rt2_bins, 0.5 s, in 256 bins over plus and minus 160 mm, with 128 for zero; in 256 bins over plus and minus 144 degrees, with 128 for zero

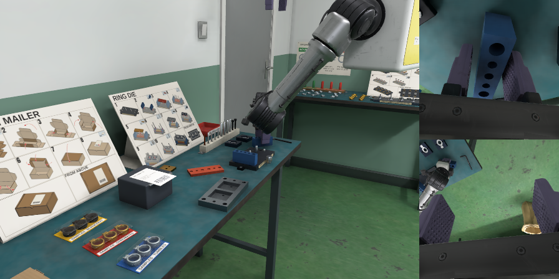R 598 -170 1393, 0 0 -100, 0 -100 0, 94. L 426 106 829, -1 0 -100, 93 -37 -1, 38. Base. Camera -418 1217 1271, 69 -65 -31, -68 -73 0

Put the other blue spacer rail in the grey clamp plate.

0 128 128 128 128 128 128 0 128 128 128 128 128 128 255 128 128 128
